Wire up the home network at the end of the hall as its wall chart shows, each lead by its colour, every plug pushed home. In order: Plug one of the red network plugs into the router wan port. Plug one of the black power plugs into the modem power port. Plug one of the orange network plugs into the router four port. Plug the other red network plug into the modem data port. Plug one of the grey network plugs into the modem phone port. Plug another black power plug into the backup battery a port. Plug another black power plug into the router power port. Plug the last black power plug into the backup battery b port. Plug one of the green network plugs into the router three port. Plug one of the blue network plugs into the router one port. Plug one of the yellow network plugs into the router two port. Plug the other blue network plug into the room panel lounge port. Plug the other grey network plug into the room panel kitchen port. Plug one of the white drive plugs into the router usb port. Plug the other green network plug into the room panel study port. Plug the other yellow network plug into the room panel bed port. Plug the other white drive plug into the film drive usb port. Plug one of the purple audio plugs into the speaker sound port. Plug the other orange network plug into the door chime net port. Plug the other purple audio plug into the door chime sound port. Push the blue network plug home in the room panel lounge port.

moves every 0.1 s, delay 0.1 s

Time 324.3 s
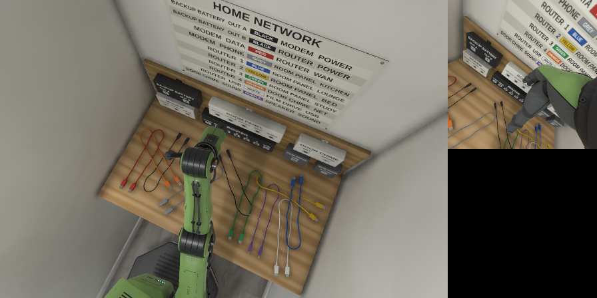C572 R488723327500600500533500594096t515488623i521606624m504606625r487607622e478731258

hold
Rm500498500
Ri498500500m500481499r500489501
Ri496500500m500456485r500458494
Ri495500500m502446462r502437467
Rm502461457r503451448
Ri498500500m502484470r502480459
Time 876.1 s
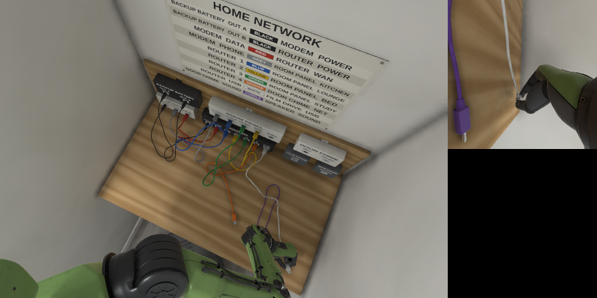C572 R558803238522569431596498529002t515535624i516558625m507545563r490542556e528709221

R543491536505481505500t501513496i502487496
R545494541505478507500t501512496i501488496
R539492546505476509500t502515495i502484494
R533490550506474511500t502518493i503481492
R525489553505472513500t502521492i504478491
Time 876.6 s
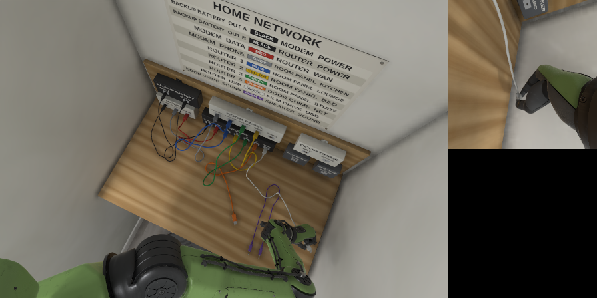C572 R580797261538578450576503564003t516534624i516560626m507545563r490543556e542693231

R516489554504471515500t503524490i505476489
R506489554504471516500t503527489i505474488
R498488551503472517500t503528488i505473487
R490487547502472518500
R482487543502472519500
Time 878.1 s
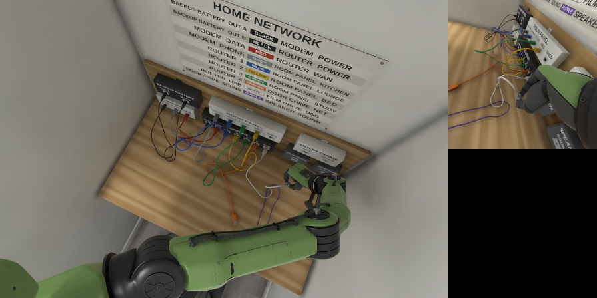C572 R557771309483598488446501584002t515535624i517559625m507545563r490543556e550670260

Rt505524490i504476489
Rt503516494i502483493m500501499r500500499
Rt502512496i502488496
hold
hold
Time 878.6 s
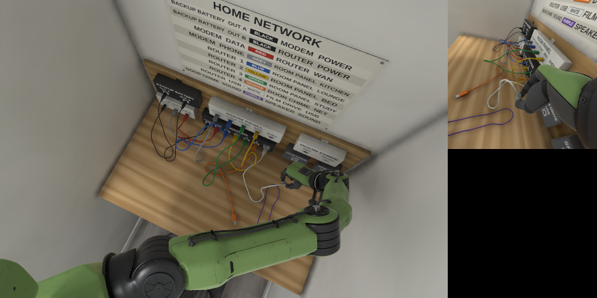C572 R554768309478597487441498581003t517534624i516560625m507546562r490543555e549669262

R499500500
hold
hold
hold
hold
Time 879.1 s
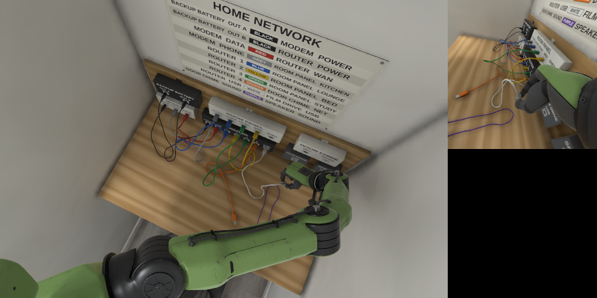C572 R554768309478597487441498581004t517534624i516560625m507546562r490543555e550669262

R499505500e500506500
R499513500t500512496m500499501e500514500
R500521500e500520499
R501527500e500524498
R501528500e500525498
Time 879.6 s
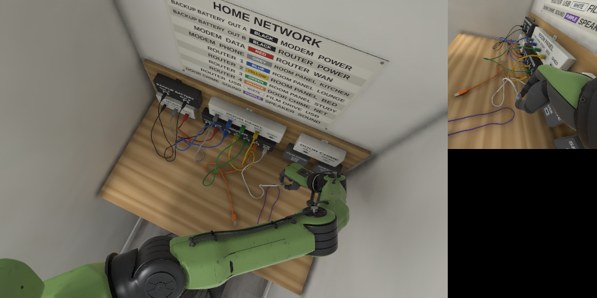C572 R554774308479597487441498581003t516534624i516560625m507545563r490543555e550677261

R500526501e500524499
R500523501500499501500e500523500
R500518501e500521502
R501511501e500514502
hold
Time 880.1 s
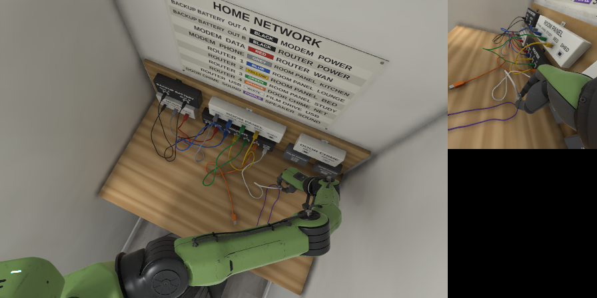C572 R554785308479597487441498581003t516534624i516560625m507545563r490543555e550687261

hold
hold
hold
R503502502505497498500
R508504505511495495500
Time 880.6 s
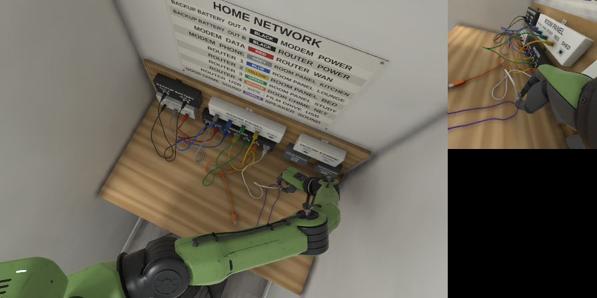C572 R554786309478597487441498581003t516534624i516560625m507545563r490543555e550688261

R511507508518492492500
R512509509522489489500
R512510509524487487500t499514496i502486495r500500501
R510510509525485486500t499512496i502487495
R506509509524484485500
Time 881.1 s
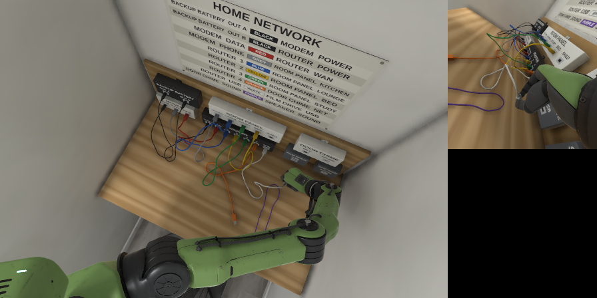C572 R561791314496598521425483564003t515534624i516560625m507545563r490543556e548698255

R504507509523483484500t501514495i503486495
R503506513521485483500t501513496i502488496
R503507516519489483500
R504508518515496485500
R505509518511501488500
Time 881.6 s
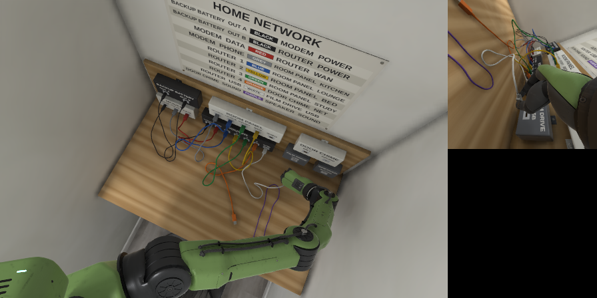C572 R563793321511583554408487538003t515534624i516559625m507545563r490543556e546705252

R504508514508502491500
R503506510505502494500
R501503505503502497500
hold
R500500500
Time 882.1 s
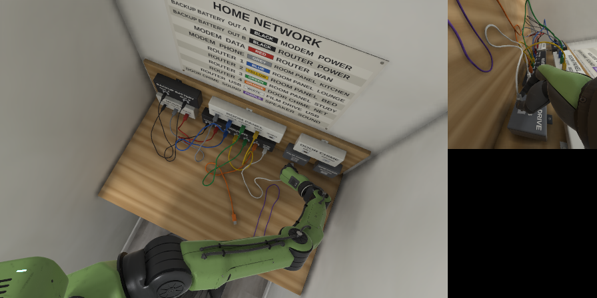C572 R565797329523572565408495539003t515534624i516559625m507545563r490543556e543711252

hold
hold
R502501503506501501500
R503502505510503503500
R502502503508503503500
hold
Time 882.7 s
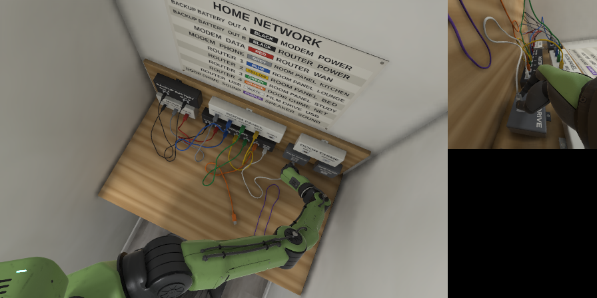C572 R566797330523567570409489540003t515534624i516559625m507545563r490543556e540715253

hold
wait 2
R500501501
R500501502501501500500t502513496
R500501503501502500500
R501501504501502499500
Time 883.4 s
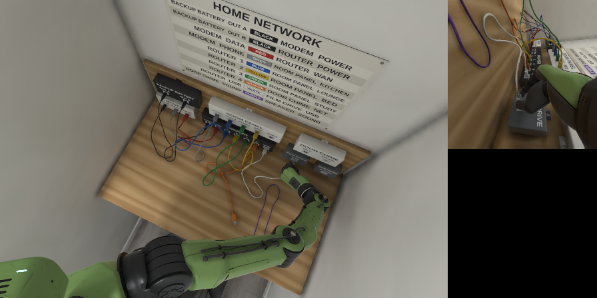C572 R567797331524566571410488541003t515534624i516559625m507545563r490543556e539718254

R501500504501501498500
R501500504502501498500
hold
R500500502t502516495i503485495
Rt502519493i503482493
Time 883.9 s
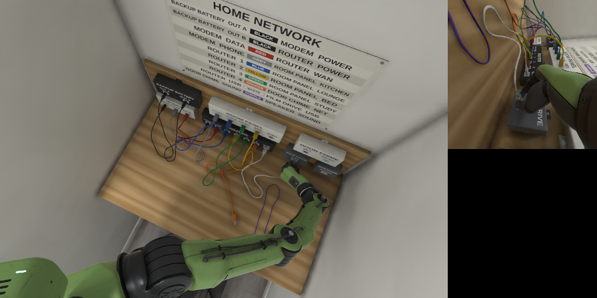C572 R567798332527564572410489543003t516534624i516559625m507545563r490543556e538719254

Rt502522492i503479492
Rt502524490i504477490
R501499502500500499500t502526489i505474488
R501499503t503527488i506473487
R501499504501500499500
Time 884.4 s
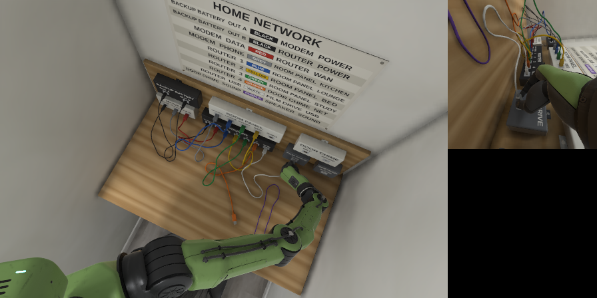C572 R567798332527564572410489543002t516535624i516560625m507545563r490543556e538719254

hold
hold
R503499504500501499500t502531485i507468484
R504498504t502534483i507466481
R504498505501501499500t502534482i507465480
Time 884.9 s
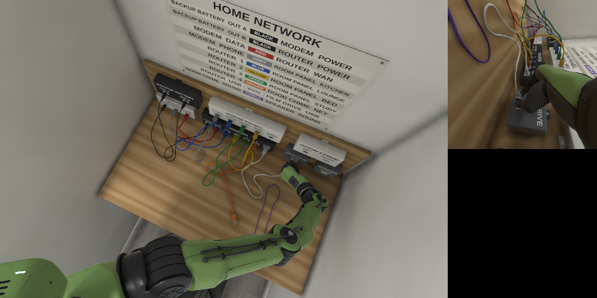C572 R567798333528563573410490543002t517536623i516560625m507545563r490543556e538719255

hold
R504499505
hold
hold
hold
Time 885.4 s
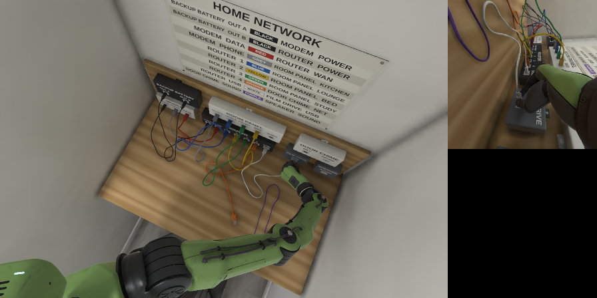C572 R568797333528562573411490543001t517537623i517561625m507545563r490543556e537720255

R504498505495499495500
R504497506492499492500
R504498505498500497500
R504500504506502504500
R504502503510504508500t502532484i506463480
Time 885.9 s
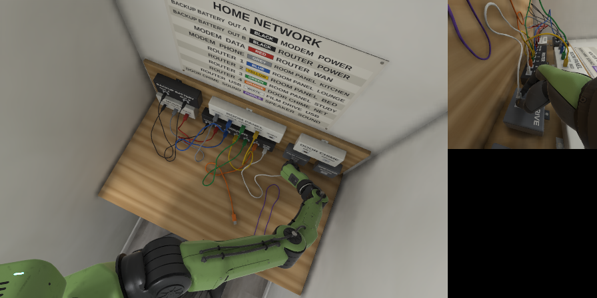C572 R568797333530564571410495543001t517537623i517561625m507545563r490543556e539718255

R504502504509505507500
R503500505502502501500
R503498505496498495500
R503498504496498495500
hold
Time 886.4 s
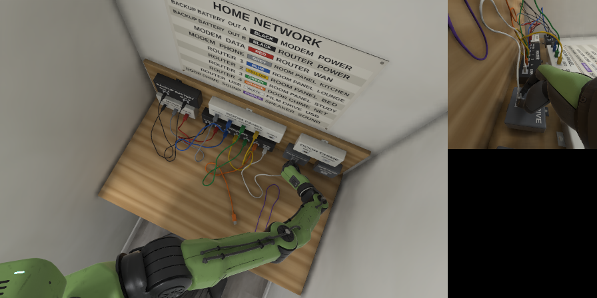C572 R568797334529561574411489544001t515537623i517560626m507545563r490543556e537720255

hold
R503499503t503525489i504471486
R503499503500500499500t501509497i501490497
Rt500499500i500501500
Rt500498500i500502500
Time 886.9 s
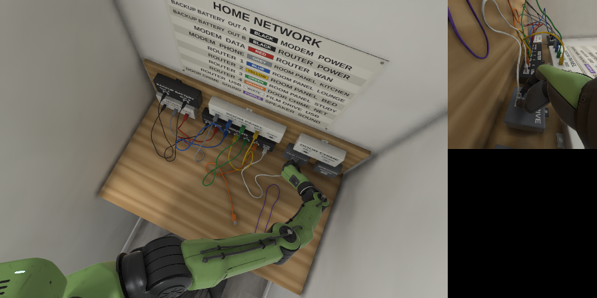C572 R569797334529562573411490544002t516536623i517561626m507545563r490543556e537720255

R502499503t500497500i500502500
Rt500496500i500503500
hold
R499499499
R498494495500497502500t499498500i499500499m500499505r500498504
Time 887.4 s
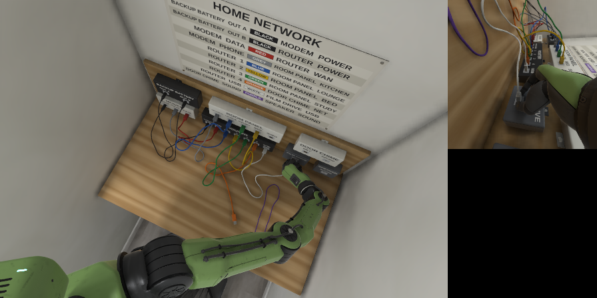C572 R569797334529561573410491544009t516531623i517566626m507545563r490543556e538719256

R496488490500493504500t500498501m500498507r500499505
R493482482500488507500i499499500m499499507r500499505
R487478477501485510500t500499501m499500506r500499505
R474477479501483515500m499501504r500499505
R459481485500483519500m500500502
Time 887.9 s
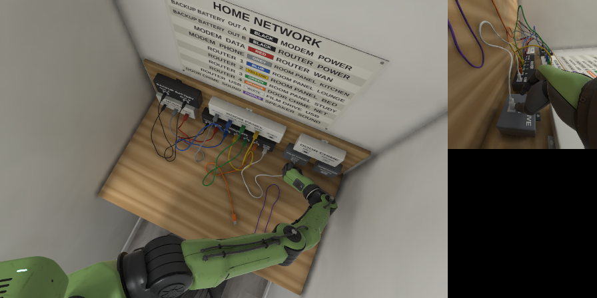C572 R564789327508563577406479526010t515529624i516566626m506543572r490541563e541715254

R447488493498486520500i499500500m500500501
R441494497496488520500m500500501
R439497496493490520500
R439499494492492519500
R439500492491494517500
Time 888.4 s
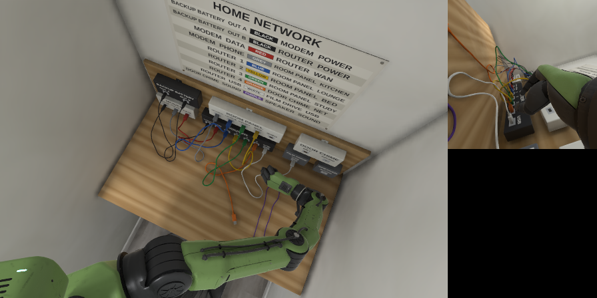C572 R538784323471564571414450509010t515529624i515566626m506543574r490541566e541714251

R439500490490495516500
R439499488489497515500
R440500487488499514500
R440500486487501513500
R440500485486503512500
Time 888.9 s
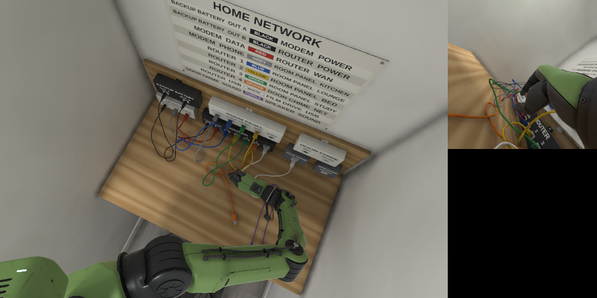C572 R505785318448564557430430515011t515529624i515566626m506543574r490541566e541717244

R440499485484506510500
R440499485482509509500
R445498485481511506500
R453497486481512504500
R462497487483513502500
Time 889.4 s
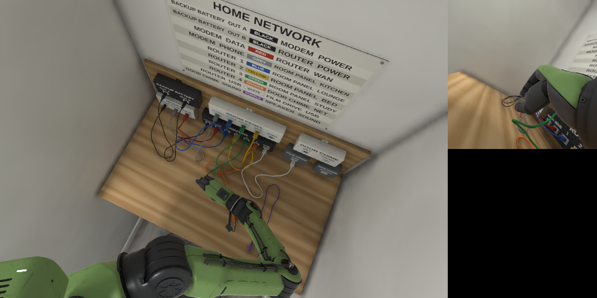C572 R473785309443569544447428544011t515529624i515566626m506543574r490541566e536721231

R471498489484512501500
R478498489486511500500
R483498490488510500500
R491498494492506500500
R497499498
